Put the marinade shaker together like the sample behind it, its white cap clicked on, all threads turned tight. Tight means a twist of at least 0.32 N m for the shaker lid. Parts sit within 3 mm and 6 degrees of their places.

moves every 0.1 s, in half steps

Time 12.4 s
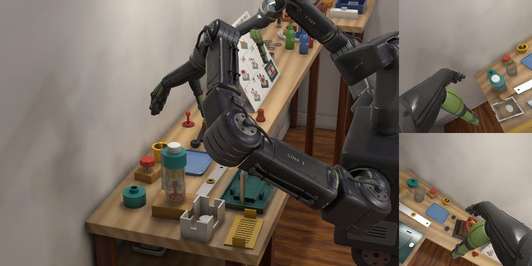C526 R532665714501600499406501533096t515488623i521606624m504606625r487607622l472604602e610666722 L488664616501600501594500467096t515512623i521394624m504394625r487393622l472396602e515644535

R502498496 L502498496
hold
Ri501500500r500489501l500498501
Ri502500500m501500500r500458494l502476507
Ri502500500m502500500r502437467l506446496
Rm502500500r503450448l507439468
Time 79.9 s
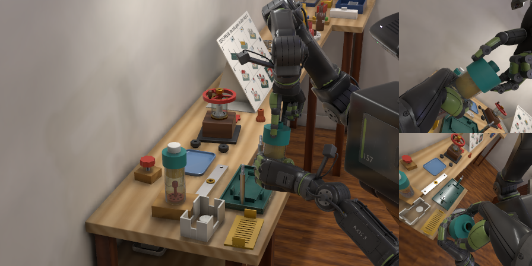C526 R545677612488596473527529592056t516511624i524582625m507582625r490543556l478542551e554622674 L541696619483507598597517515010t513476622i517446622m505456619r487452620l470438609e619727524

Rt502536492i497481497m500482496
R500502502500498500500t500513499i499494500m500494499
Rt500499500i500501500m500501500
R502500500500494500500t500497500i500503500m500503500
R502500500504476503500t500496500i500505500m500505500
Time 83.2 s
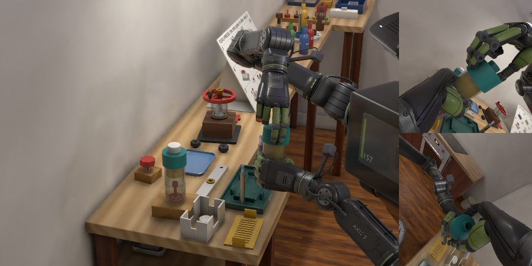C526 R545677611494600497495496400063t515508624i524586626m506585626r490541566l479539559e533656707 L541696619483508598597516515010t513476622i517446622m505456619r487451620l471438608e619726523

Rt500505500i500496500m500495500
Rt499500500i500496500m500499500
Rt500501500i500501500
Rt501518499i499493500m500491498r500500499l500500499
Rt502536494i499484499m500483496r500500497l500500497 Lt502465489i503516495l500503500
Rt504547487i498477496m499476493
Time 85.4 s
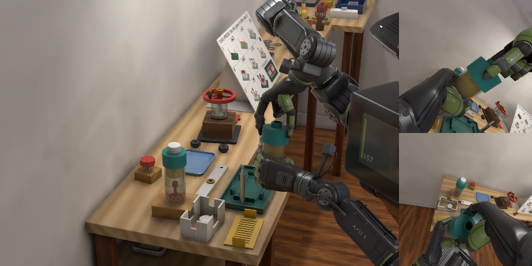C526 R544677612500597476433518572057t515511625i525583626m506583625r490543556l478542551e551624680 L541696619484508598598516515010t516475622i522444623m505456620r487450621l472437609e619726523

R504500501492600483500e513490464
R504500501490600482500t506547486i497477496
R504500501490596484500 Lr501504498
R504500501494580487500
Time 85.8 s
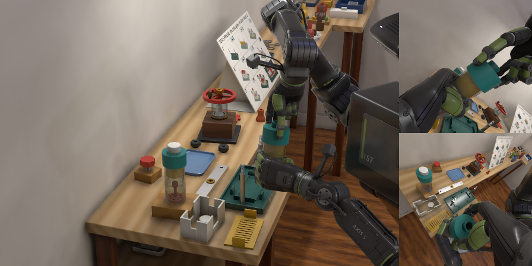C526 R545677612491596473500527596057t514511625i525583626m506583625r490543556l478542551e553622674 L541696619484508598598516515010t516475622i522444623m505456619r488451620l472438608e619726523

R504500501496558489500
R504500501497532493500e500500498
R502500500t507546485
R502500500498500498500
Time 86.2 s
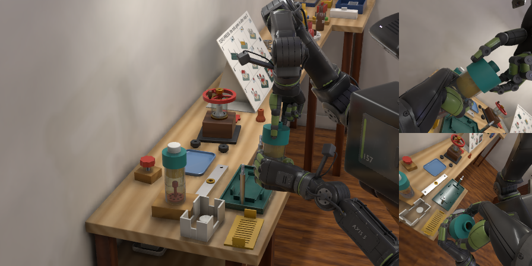C526 R545677612487596474527528592057t514511625i524583626m506583626r490543556l478542551e554622674 L541696619484508598598516515010t516475622i522444623m505456619r488452620l473438608e619726523

hold
Rt505536492i497482498m500482496
Rt501513499i499494500m500494499
Rt499499500i500501500m500501500 Lm500502499
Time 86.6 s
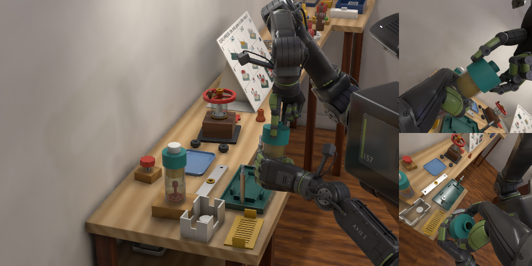C526 R545677612488596474527528592058t515510624i524583626m506583626r490543556l478542551e553622674 L541696619484508598598516515010t516475622i522444623m505456619r488452619l473438608e619726523

R502500498498498498500t499497500i501503500m500503500
R502500498500492500500t500496500i501505500m500505500
R502498500502476502500t501489500i500511500m501511500r500498504l500498504
R502498500503456507500t501493500i499506500m501509500r500499504l500499503
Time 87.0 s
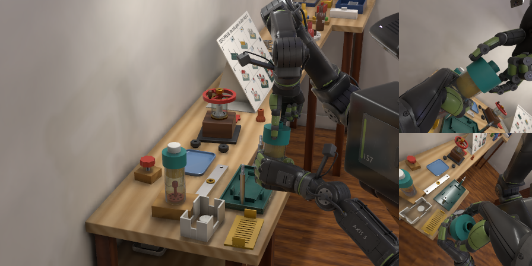C526 R545678612489596474523528593066t515506624i525588626m506587626r490543556l478542551e553622674 L541696619483508598598516515010t516475622i522444623m505457619r488452619l473438608e619726523

R500498502504432511500t500497500i499501500m500502500r500498507l501498506e499500508
R500500502506412513500t500502500l501499503
R500498502508404515500m500497500r500500504l500500503e493504523
R500498502508404515500t500502500r500500502l500500502
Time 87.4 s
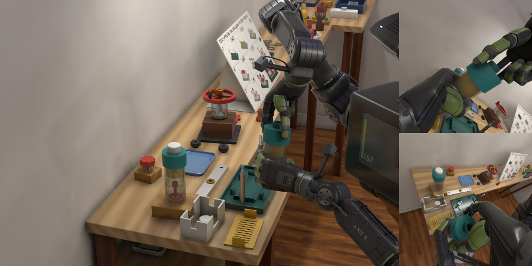C526 R544678612497596474459523588075t515501624i524591626m506592626r490541563l478540557e552623677 L541696619483508598597516515010t516475622i522444623m505457619r488452619l473438608e619726523

R500498500508404515500r500500502
R500498500508402515500e481518544
R500498500508402515500r500500502l500500501
R502498498508400517500r500500501
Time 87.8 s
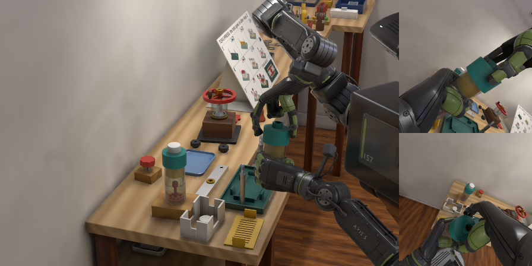C526 R544678612504598479409512539074t515502624i524591626m506591626r490540565l478540558e548627686 L541696619483508598597516515010t516475622i522444623m505457619r488452619l473438608e619726523

R502498498508402515500e473540557
R502498498508402515500
R504498499508400515500l501499501
R504498499508402515500e472556554
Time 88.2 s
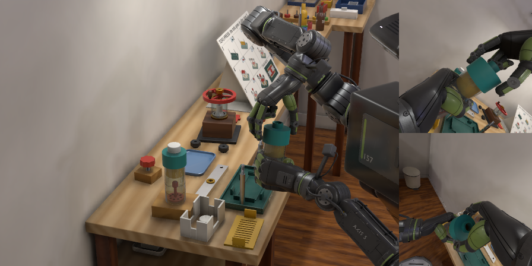C526 R544677611504599488406500467074t515503624i524591626m506591626r490540566l478539559e541638698 L541696619483508598597516515010t516475622i522444623m505457619r488452619l473438608e619726523

R504500499510402516500
R504498499508402517500 L502498500
R506498499508400517500e477558531 Lt501465488i499513496m499502498
R506498499508404515500
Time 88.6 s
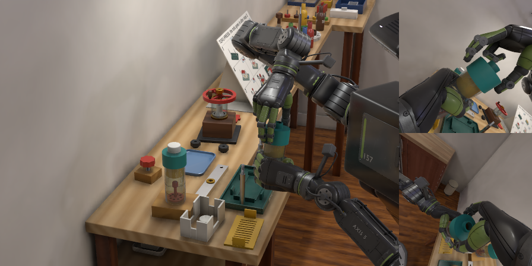C526 R545678611498600495452495412074t515503624i524591626m506591626r490540566l479539560e536650707 L540696619483508598597516515010t516475622i522444623m505457619r488452619l473438608e619726523

R506498499506420513500
R504498499505444509500
R504498501503470505500 Li498515495m501502498
hold
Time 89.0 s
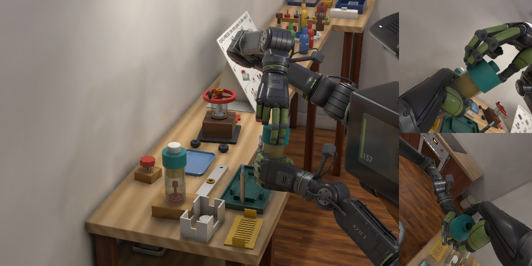C526 R545677611494600497495496400074t515503624i524591626m506591626r490540566l479539560e533656707 L540696619483508598597516515010t516475622i521443624m504458618r488452619l473438608e619726523

hold
Li500516494m500500501
Rt500505500i500497500m500495500
hold
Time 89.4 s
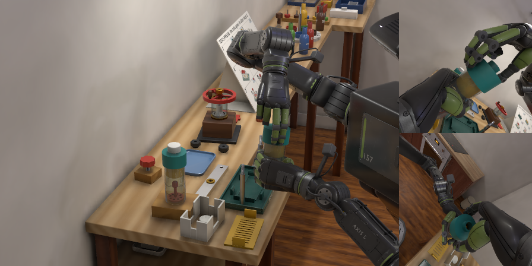C526 R545677611494600497495497400073t515503624i524591626m506591626r490540566l479539560e533656707 L541696619483508598597516515010t516475622i522444623m505457618r488452619l472438608e619726523

R502498498m500495500 Li498513496m500502499l501503500
Rt500504500i500497500m500495500
Rt500504500m500495500
Rt500504500i500497500m500495500 Li499516494m500501499r500502499l500503499
Rt500499500i500497500m500500499
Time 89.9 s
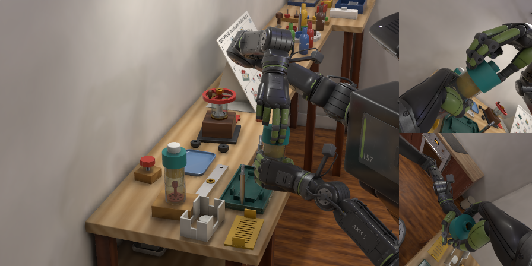C526 R545678611494600497495497400061t515508624i524585626m506584626r490540566l479539560e533656707 L540696619483508598597516515010t516475622i520444623m505457618r488452619l472438608e619726523

Ri500497500
Ri500497500
Rt500501500i500501500m500499500 Li500514496
Rt501518499i499493499m500491499r500500498l500501498
Rt502536494i499484498m500483497r500500497l500500497
R502498500500504500500t503546487i498477496m499478494
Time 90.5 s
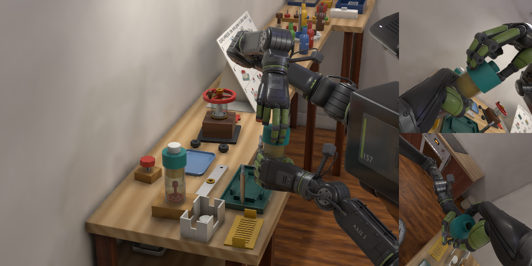C526 R545678611494600497495497400058t515510625i524583625m506583625r490540564l479539558e533656707 L540696619483508598597516515010t516475622i522442624m505457618r488451619l473438608e619726523

R502498500498520498500m499478494r500500497l501500497e509488507
R502498500497542493500t504545486i498475495m499475493r500500497
R502498500494568489500l501501498
R500498500492588487500r500500497l500500498
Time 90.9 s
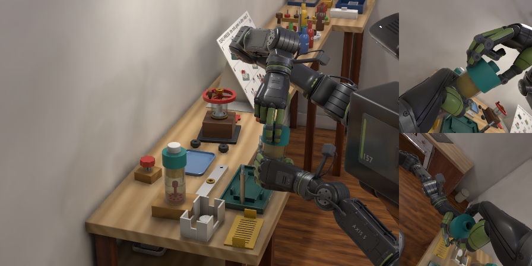C526 R545678611497600496465495406056t515511624i524583625m506583625r491540561l479539555e535652708 L540696619484508598598516515010t516475622i522442624m505457618r488451619l473438608e619726523

R500498502494598485500e524444477
R500498502494600485500i498476496r500500497l500500498
R502498500492600485500
R502498502492600485500e528436446
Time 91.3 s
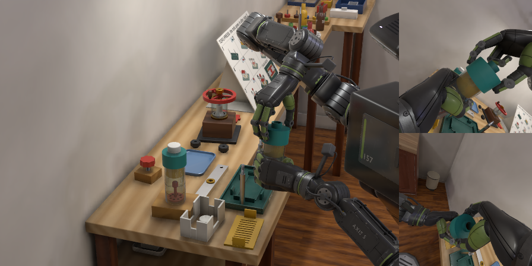C526 R544678612503600491416497446056t515511624i524583625m506582625r491540558l479539553e540640701 L540696619484508598598516515010t516475622i522442624m505457618r488451619l473438608e619726523

R502498502492598485500r499501499l500501499
R502498502492600483500
R502500502492600483500e529456438
R504498503492598483500t503546486m500476493r500501499l500501499
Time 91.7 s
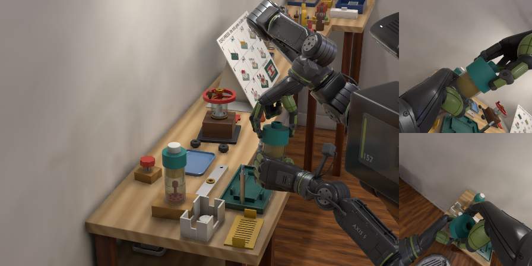C526 R544678612504598481404509525056t515511624i524582625m506582625r490541557l479540552e546629689 L540696619483508598598515515010t516475622i522442624m505457618r488452619l473438608e619726523

R504498503492598483500
R504498503492598485500e521480451
R504498503492600485500r500502499 Lm500500501r500501500l500502500
R504498501492598485500e515488466
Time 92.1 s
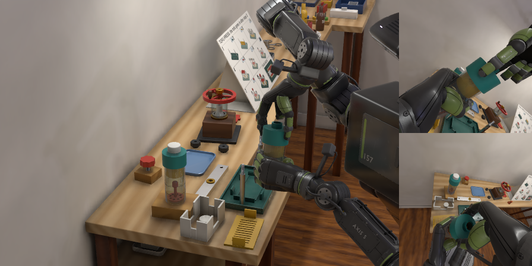C526 R544678612498597475447521582056t514511624i524582625m507582625r490542556l478541551e551624678 L541696619483508598598516515011t516475622i522442624m505457618r488451619l473438608e619726523

R504498501490598482500
R504498501490594484500
R504498503494578487500t507545486e504498488 Lt500466489m500502499r501502499
R504498501496558489500t512545487m498474493 Li498518494
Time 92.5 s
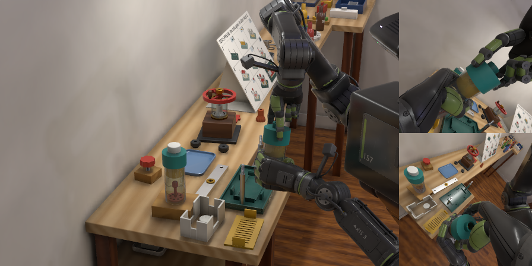C526 R544678612490596474511527595055t505513623i526581625m509584625r490543556l478541551e553623673 L541696619484508598598516514011t516475622i522442624m505457619r488451620l472437608e619725523

R506498501497532493500t517544487m497473492
Rt521544487i495477496m496472492
Rt523545487 Li500517494m500501499
hold
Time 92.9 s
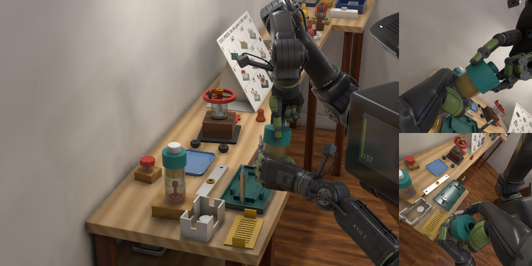C526 R544678612489596474524528593055t505512623i526581626m508584625r490543556l478541551e553623673 L541696619485508599598517513010t515475622i520442624m505457619r488451619l472437608e619725522

Rt517535492i496483497m497479494
R504496501t505512499i498494499m499492499
Rt498499500i500501500m501501500
R504496501t499497500i500503500m501503500
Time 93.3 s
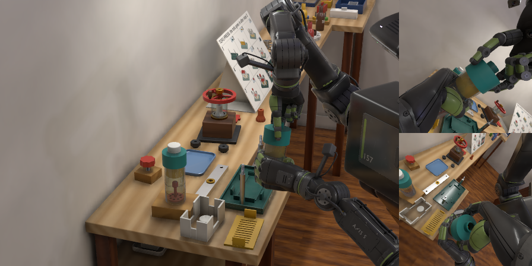C526 R544678612489596474524528593058t504510623i527582625m508585626r490543556l478541551e553623673 L541696619485508599598517514009t515474622i520443624m505458618r488451619l472437608e619725522

R504496503t500496500i500505500m500505500
Rt506488500i499512500m499513500r500498504l500500503
R502496502498498502500t510489500i498509500m498508500r500499503l500499503
R502496502500486502500t509495501i498503500m498501500r500498507l501498506
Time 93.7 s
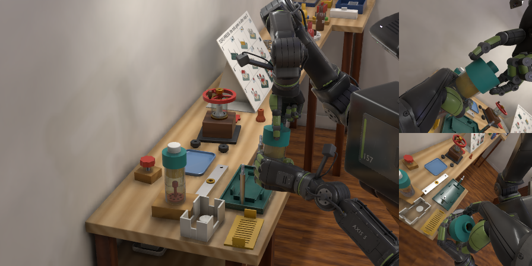C526 R545678612489596474525528593079t510500624i526593626m508596626r490542559l478541553e553622674 L541696619483508598597516515009t515474622i520443624m505458618r488451619l472437608e619726523

R502496502501470504500t505502501i498498500m499495500r500499504l500499504
R502494502503456507500t502504501r500500504l500500503
R502488502505446509500r500500502l500500502
R503482505506440511500r500500502e505496509
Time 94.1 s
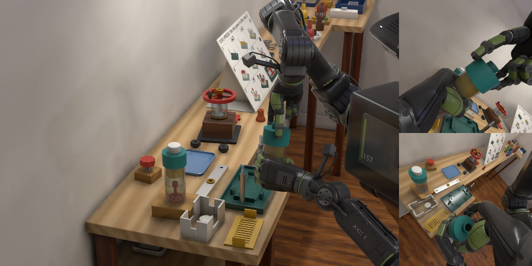C526 R545676612493596473494527596074t515502625i524591626m507591626r490541564l478540558e552623674 L541696619483508598597516515009t515474622i520443624m505458618r488451619l472437608e619726523

R503478505504438511500e508494515
R503470505504436511500r500499502l501500501
R503464507504436511500
R505456509505442509500e520488529
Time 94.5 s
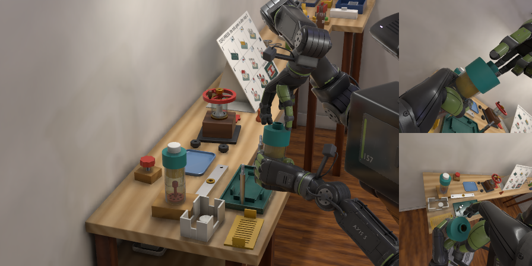C526 R545671613498597474449521583073t515502625i524591626m507591626r490540566l479539559e553622679 L541696619483508598597516515009t515474622i520443624m505458618r488451619l472437608e619726523

R502448510505450509500e528482532 L502498498
R494446515505458505500e512494528 L512496490502500498500t502467489i500516494r500501500
R481456519506464499500e492508525 L520496477507500497500
R461490518508464497500e474522526 L528498460511498494500
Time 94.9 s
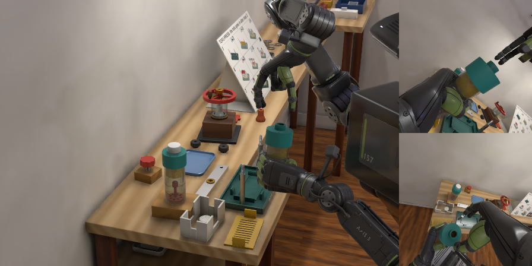C526 R543660616504598478424517563073t515502625i524591626m507591626r490540566l479540559e556621686 L543696616483506598598515516008t515474622i521444623m505458618r488451620l472437608e622726521

R443524518510458498500e459534530 L534498446513498494500i499513496r500502499
R435556515512450498500e451546533 L536498447513498494500
R435576513514444500500e448554535 L535496453513498494500
R438588511516440502500e448558535 L530496464509500493500
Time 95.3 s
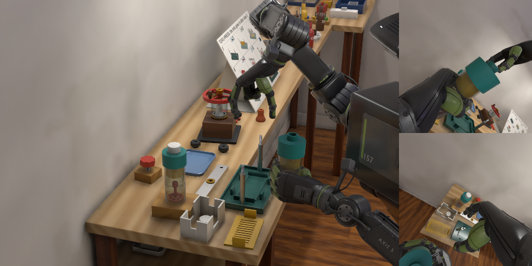C526 R530671619511599490407514533073t515502625i524591626m507591626r490540566l479540559e546630692 L550696605481496598598508519009t515474622i521443624m505458618r488451619l472437608e636724515

R442590510516438504500e455560532 L520498477507500497500
R445592506514440504500e461560531 L510498489i499515495r500501500
R447596504513440506500e463564529 L504498499
R451596503513438508500e463568529
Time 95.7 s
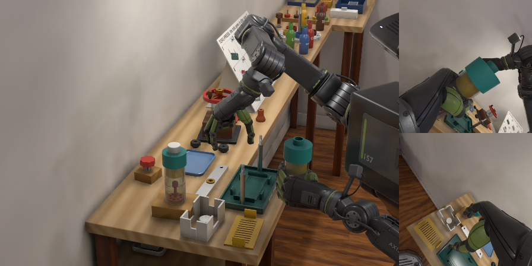C526 R517691621509599506401510489073t515502625i524591626m507591626r490540566l479540559e537644699 L552695601481494598598506519009t515474622i521443624m505458618r488451620l472437608e640721512

R453598501511438510500
R455598502510440512500
R460598500508440511500
R464596499506442513500
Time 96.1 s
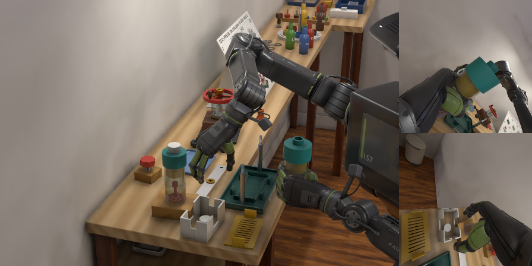C526 R506713622497599516416506447073t515502625i524591626m507591626r490540566l479540559e531658705 L552695601481494598598506519009t515474622i521443624m505458618r488451620l472437608e640721512

R470588500504450513500
R480564499503470507500
R490536501e496512499
R498518500500498502500
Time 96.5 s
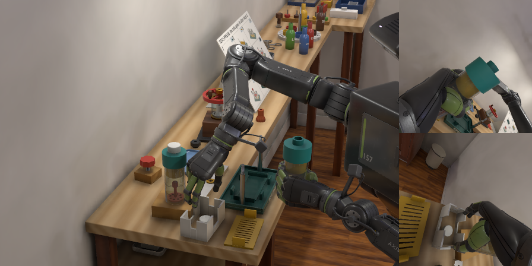C526 R501728622488598517431504428073t515502625i524591626m507591626r490540566l479540559e529666708 L552695602481494598598506519009t515474622i521443624m505458618r488451620l472437608e640721512

R500508498
hold
R500500500
hold
